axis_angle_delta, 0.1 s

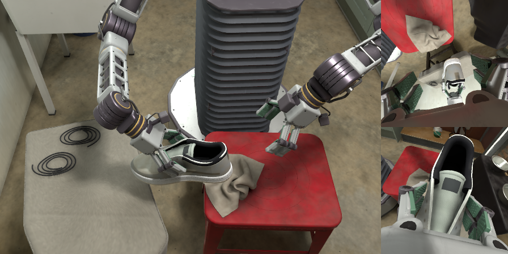R 602 -251 180, 16 71 -69, 98 -21 1, 85. L 600 -20 265, 1 -52 -85, 100 1 1, 112. Camera 1181 -262 996, -64 4 -76, 6 100 1

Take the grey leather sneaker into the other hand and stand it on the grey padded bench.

right position: 0.1 -3.5 0.4; rotation: -0.12 0.05 -0.99 9.7; gripper: 7.5
left position: 0.0 0.8 1.3; rotation: 0.25 0.84 -0.47 0.2
